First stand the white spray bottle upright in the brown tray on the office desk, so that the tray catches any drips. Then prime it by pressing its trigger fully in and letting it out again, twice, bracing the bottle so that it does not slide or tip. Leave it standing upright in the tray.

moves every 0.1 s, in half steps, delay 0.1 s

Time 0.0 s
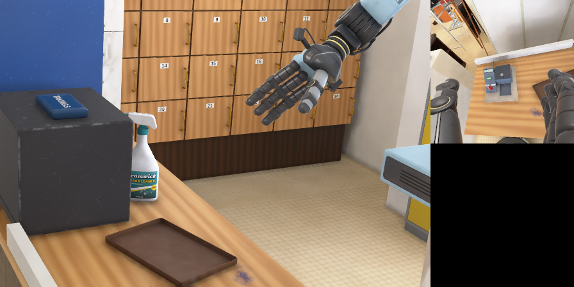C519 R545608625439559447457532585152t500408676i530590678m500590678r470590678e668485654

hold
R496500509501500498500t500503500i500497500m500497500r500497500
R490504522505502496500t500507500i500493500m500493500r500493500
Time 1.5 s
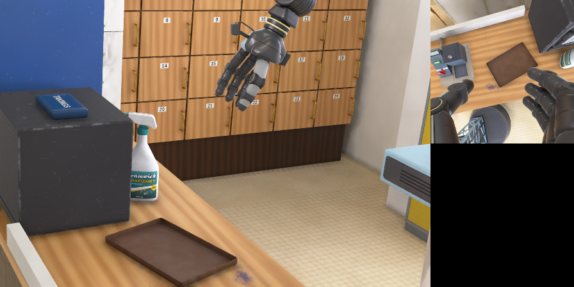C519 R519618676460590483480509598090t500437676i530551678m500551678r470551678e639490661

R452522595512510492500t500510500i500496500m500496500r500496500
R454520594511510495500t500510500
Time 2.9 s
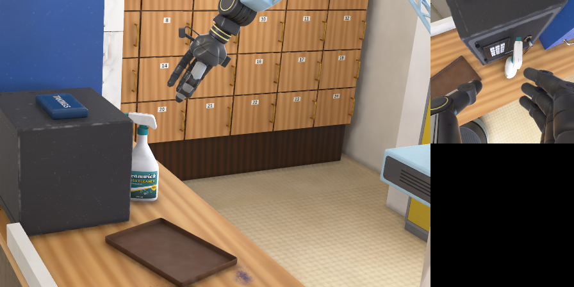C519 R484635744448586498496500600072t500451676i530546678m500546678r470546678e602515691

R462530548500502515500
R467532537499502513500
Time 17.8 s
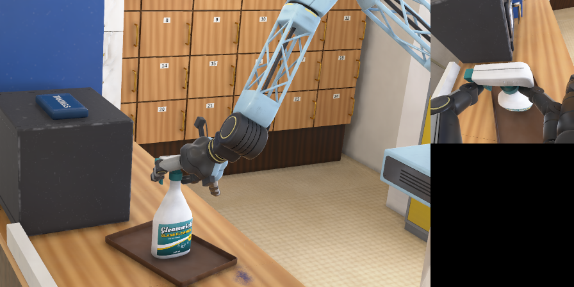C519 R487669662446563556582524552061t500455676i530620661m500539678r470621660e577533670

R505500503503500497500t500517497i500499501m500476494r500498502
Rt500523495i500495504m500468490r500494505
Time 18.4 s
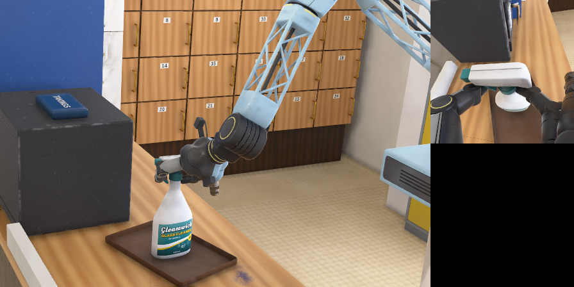C519 R487669663447563557582522552047t500463675i530612667m500533677r470612667e577534670

hold
hold
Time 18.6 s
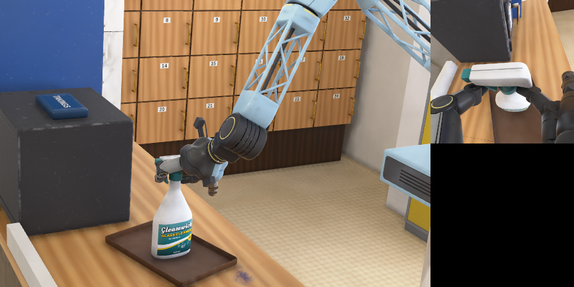C519 R487669663447563557582522552047t500463675i530607671m500533677r470609670e577534670

Ri500495503m500468489r500500499
hold
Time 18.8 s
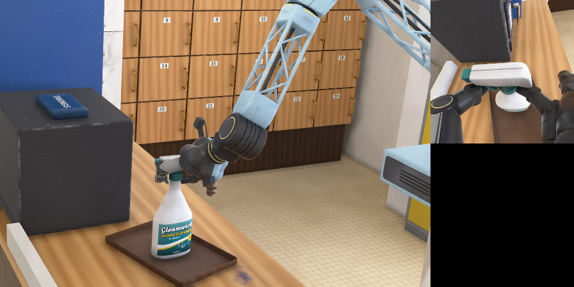C519 R487669663447563557582522552047t500463675i530605672m500533677r470607671e577534670

R502496499i500496502r500501499
Rr500494503
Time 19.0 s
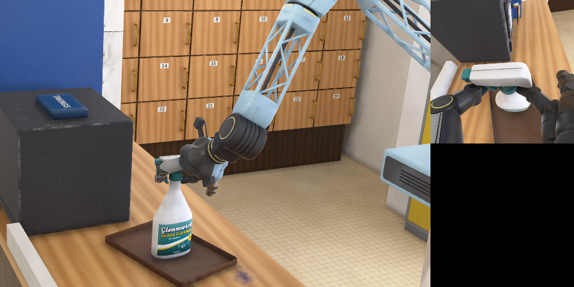C519 R487669663447563557582522552047t500463675i530602674m500533677r470607670e577534670

Rr500492504
Ri500498501
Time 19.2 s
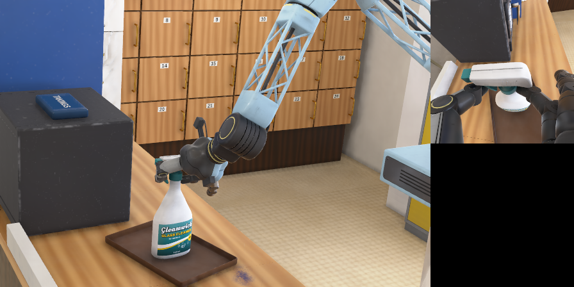C519 R487669663447563557582522552047t500463675i530600674m500533677r470604672e577534670

Ri500497501r500494503
Rt500514497i500498501m500475493
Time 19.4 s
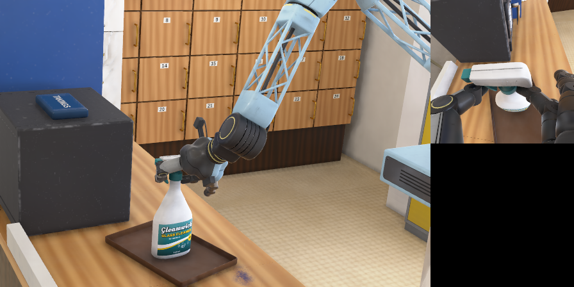C519 R487669663447563557582522552047t500463675i530599675m500533677r470600674e577534670

Rt500505499i500501500m500491498r500501500
Rt500499500i500502499m500500501r500503498
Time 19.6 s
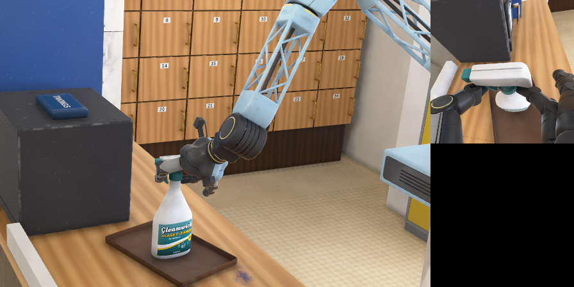C519 R487669663447563557582522552047t500463675i530598675m500533677r470597675e577534670

R499496498499500502500m500500499
R499498498497500503500m500497499
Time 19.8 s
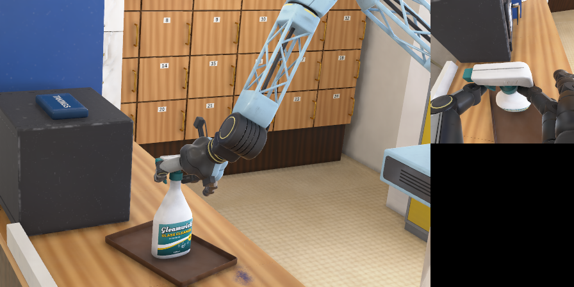C519 R487668662447562557582523552057t500458676i530599675m500538679r470599674e577533670

R500500500t500503499m500496499
R500500500499500502500t500500499i500502499m500500499r500502499
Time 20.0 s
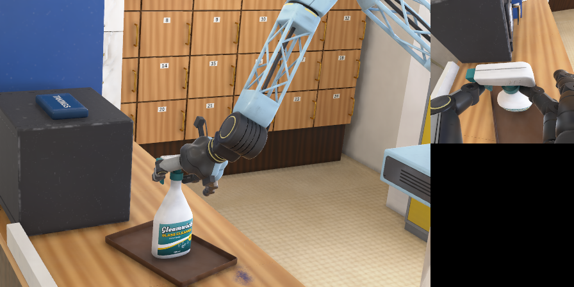C519 R487668662446563556582524552059t500457676i530599675m500540678r470600674e577533670

R499498498t500496500i500513492m500504500r500512493
R499498498499500502500t500498500i500516490m500502500r500517490
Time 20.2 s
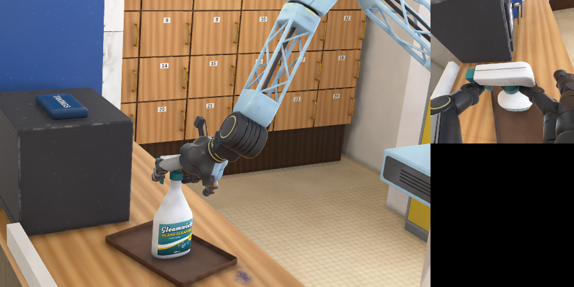C519 R487668662445562556582525552061t500456675i530600674m500540678r470601673e577533670

Rt500494500i500516489m500505500r500518488
Ri500513490m500505500r500512491
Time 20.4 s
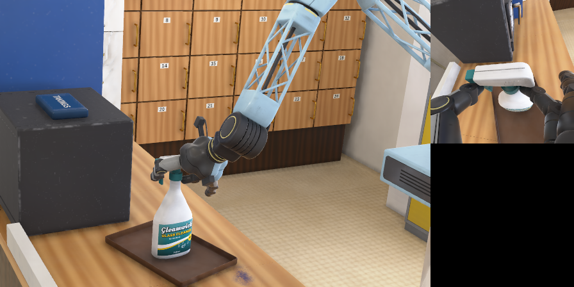C519 R487668662445562556582526552064t500455675i530612667m500542678r470613666e577533670

R500500500t500497500i500510492r500508494
Rr500505496
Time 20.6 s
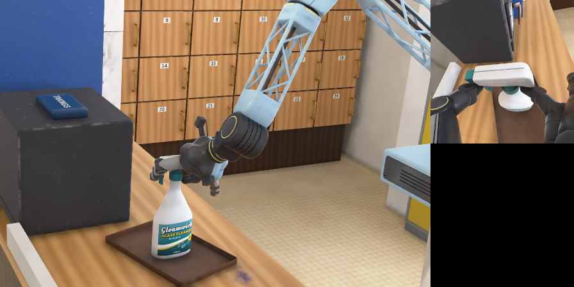C519 R487668662445562556582526552071t500451675i530619661m500545678r470620660e577533670

Ri500504497
Rt500502500m500498500r500501499
